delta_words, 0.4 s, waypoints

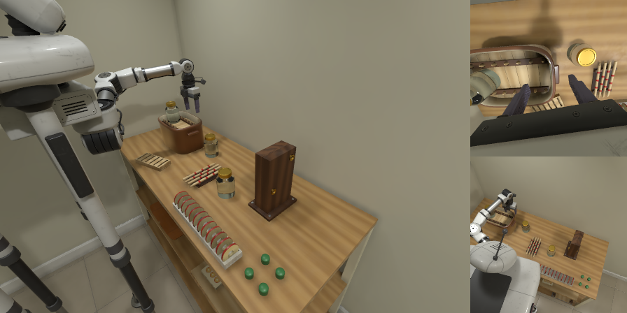R -252 403 1164, 0 100 1, 75 1 -66, 76. Base. Camera 1456, -2 53 85, 100 4 0

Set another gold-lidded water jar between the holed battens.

R right 91 down 73 near 82 cw 15 B500500500
